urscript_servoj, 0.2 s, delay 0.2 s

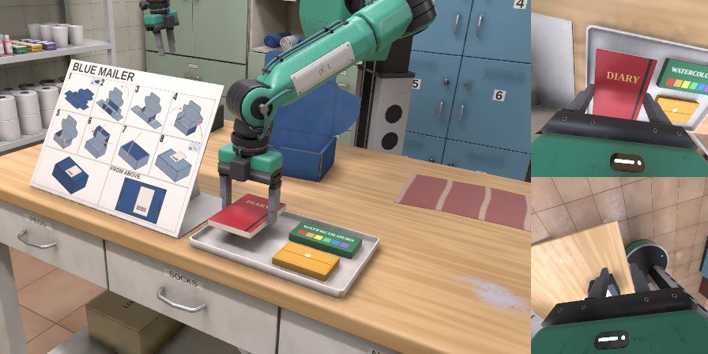R joints 102 39 -108 95 -75 85 104, 595 -207 211, -15 -1 -99, -77 -62 12, 40. L joints 92 69 -121 63 105 -65 33, 560 696 51, -1 0 -100, -68 73 1, 90. Torso joints 665. Base. Camera 799 1490 468, -30 -87 -39, -95 30 4
servoj([1.7791, 0.6791, -1.8803, 1.6524, -1.3149, 1.4786, 1.8200]) # right
rq_move(162) # right
servoj([1.5975, 1.2013, -2.1111, 1.0921, 1.8277, -1.1291, 0.5794]) # left
rq_move(47) # left
set_torso([0.665])
set_base([0.000, 0.000, 0.0000])

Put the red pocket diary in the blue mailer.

servoj([1.7821, 0.6787, -1.8810, 1.6522, -1.3127, 1.4796, 1.8200]) # right
servoj([1.8553, 1.3993, -2.1302, 1.4520, 1.6587, -1.3106, 0.4783]) # left
rq_move(64) # left
set_torso([0.663])
set_base([0.000, 0.000, -0.0004])
